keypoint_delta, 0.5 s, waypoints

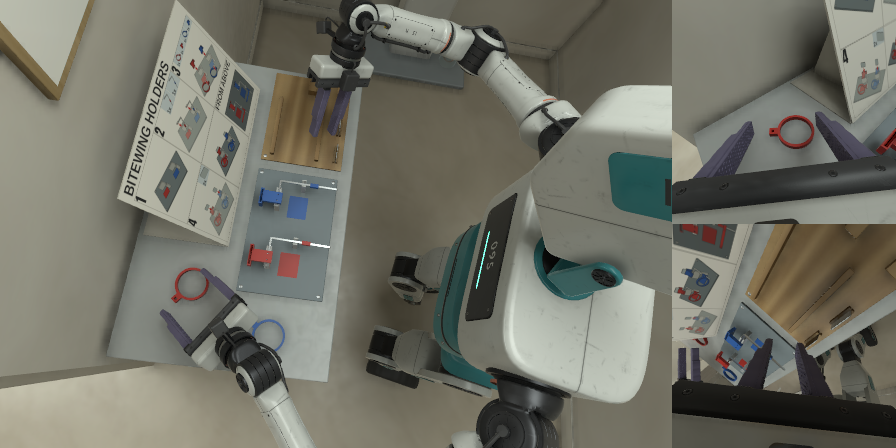R 69 860 475, -18 86 -47, 88 36 32, 38. L -206 906 100, -63 54 56, 65 -3 76, 102. Base. Camera 960, 11 95 28, 99 -11 0

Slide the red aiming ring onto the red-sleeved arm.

R537517601516485472530447424 L495522515502483510491475520 B500500500
